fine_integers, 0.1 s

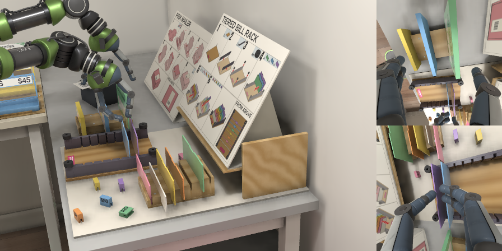R 546 2 138, 29 -35 -89, -93 12 -35, 7, tips 0 -14 145, 12 9 145, -12 11 146. L 550 246 165, 0 0 -100, 96 -28 0, 126, tips 0 75 145, 12 -74 146, -12 -74 147. Base. Camera 352 -1324 691, 25 88 -41, 95 -29 -5
54564,154,13823,19486,-23485,7286,734,0,-1418,14515,1152,906,14528,-1152,1144,14584,55005,24634,16518,-25133,-18834,-29,12610,0,7481,14522,1151,-7354,14629,-1152,-7433,14673,0,0,0

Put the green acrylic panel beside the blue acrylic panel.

57052,-4035,15743,19584,-22976,6584,1094,0,-1422,14513,1151,1314,14606,-1152,1391,14635,55072,24629,16503,-25130,-18832,-29,12610,0,7474,14528,1152,-7361,14630,-1152,-7444,14658,12,-5,0
